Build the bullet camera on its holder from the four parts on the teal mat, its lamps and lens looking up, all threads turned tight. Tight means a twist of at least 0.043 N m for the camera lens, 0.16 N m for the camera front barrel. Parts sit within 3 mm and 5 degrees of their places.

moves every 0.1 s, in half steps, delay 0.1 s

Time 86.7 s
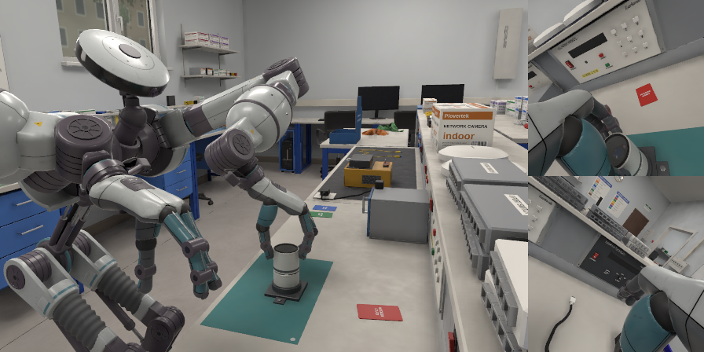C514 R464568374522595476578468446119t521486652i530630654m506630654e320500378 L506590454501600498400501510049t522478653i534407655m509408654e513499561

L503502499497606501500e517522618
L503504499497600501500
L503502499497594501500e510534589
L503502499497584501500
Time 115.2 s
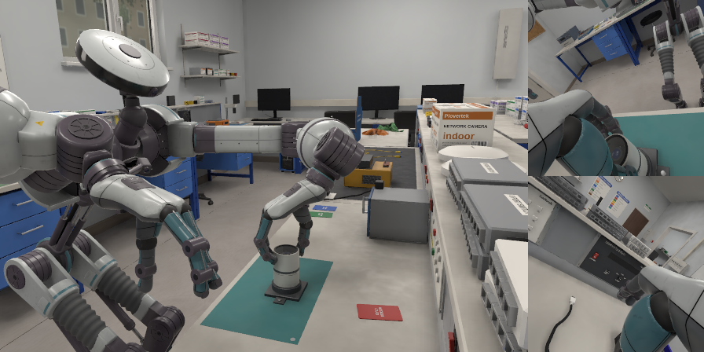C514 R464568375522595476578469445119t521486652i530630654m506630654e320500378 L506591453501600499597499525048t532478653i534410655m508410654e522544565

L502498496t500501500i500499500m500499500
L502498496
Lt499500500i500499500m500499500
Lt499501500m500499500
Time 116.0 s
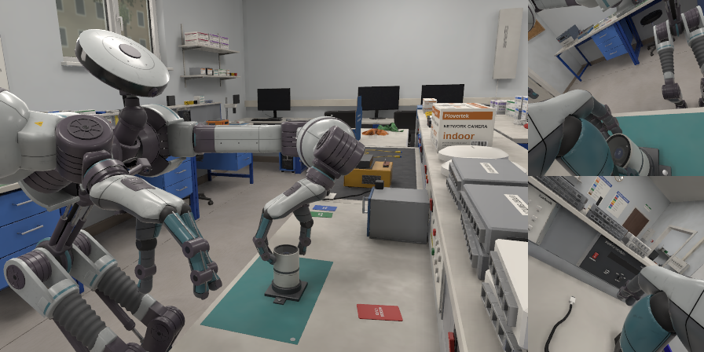C514 R464568374522595476578469445119t521486652i530630654m506630654e320499377 L506589452501600500596499529062t530484653i533401655m508403654e522542567

L499476502500468500500t494504500i500496500
L501474503500466500500t497500500
L500472504497466501500e501476541
L501472507496464500500t499499500m500499500
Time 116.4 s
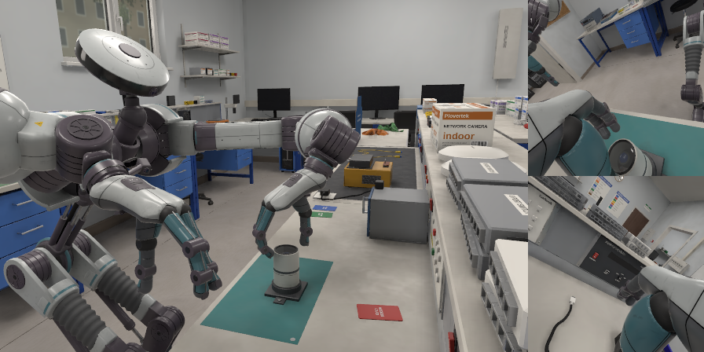C514 R464569374522595476578469445119t521486652i530630654m506630654e320499378 L506584452502600500586498551075t522490653i533394655m509395654e523538574

L499474515496462498500
L499474524495458497500
L498474533493454496500e491462586
L497476548490452493500
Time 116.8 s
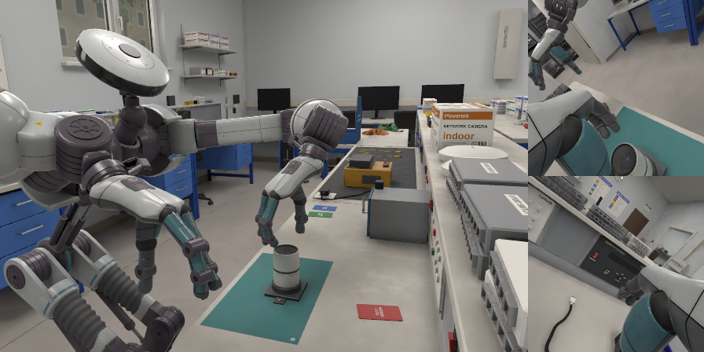C514 R464569374522595476578469445119t521486652i530630654m506630654e320499378 L506579455503600499570499571075t522490653i533394655m509395654e522534584

L496476559489448492500
L493478569484446492500
L495480574481446492500e460462624
L494480576480446494500e454466623
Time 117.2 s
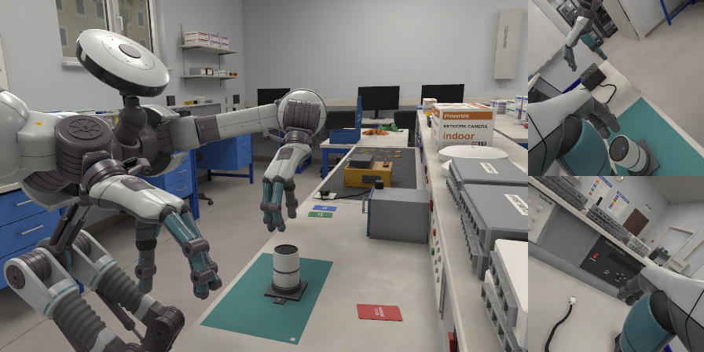C514 R464568374522595476578469445119t521486652i530630654m506630654e320499378 L506574467511599493538502592075t522490653i533395655m509394654e518525606

L494482576480446494500
L493482573480448496500
L494484567480452496500
L496486554483460498500
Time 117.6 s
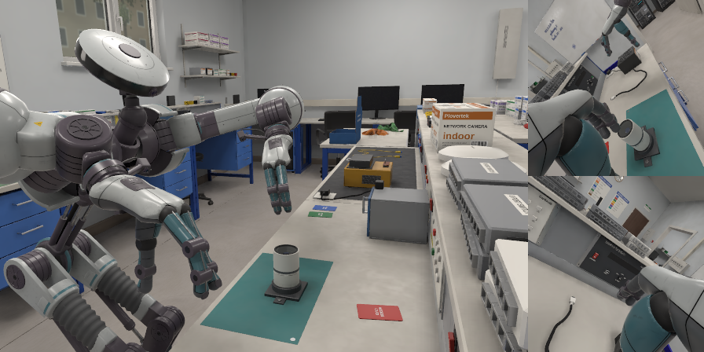C514 R464568374522595476578469446119t521486652i530630654m506630654e320499378 L505569484521596483495519598075t522490653i533395655m509394654e506521636

L498492538488472498500
L500496518494486499500
hold
hold
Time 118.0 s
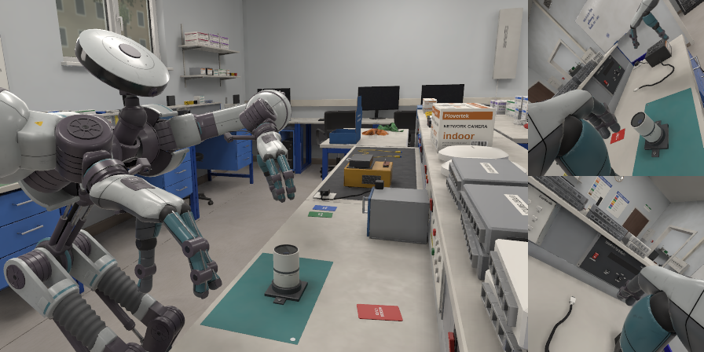C514 R464568374522595476578469445119t521486652i530630654m506630654e320499378 L505567491525594478479527594075t522490653i533395655m509394654e503524642

hold
hold
hold
hold
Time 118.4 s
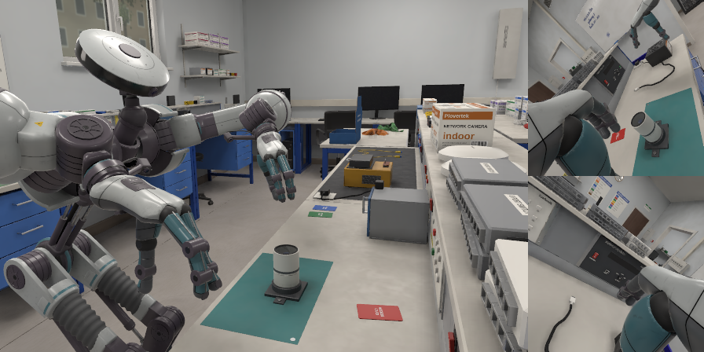C514 R464568374522595476578469445119t521486652i530630654m506630654e320499378 L505568491525594479479527594075t522490653i533395655m509394654e503524642

hold
hold
hold
hold
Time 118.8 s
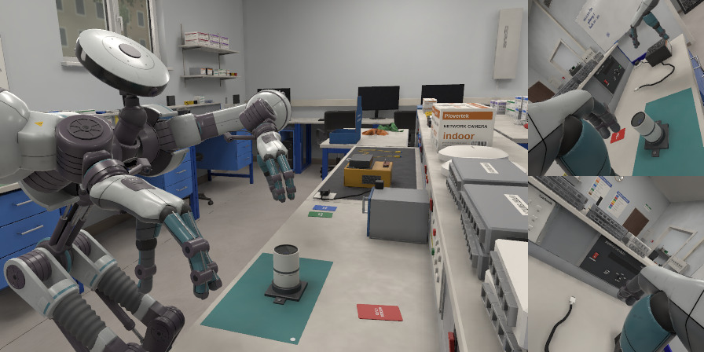C514 R464568374522595476578469445119t521486652i530630654m506630654e320499378 L505568491525594479479527594075t522490653i533395655m509394654e503524642

hold
hold
hold
hold
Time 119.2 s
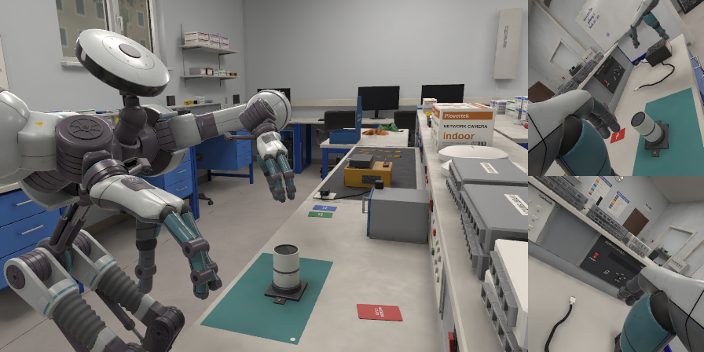C514 R464568374522595476578469445119t521486652i530630654m506630654e320499378 L505568491525594479479527594075t522490653i533395655m509394654e503524642

done
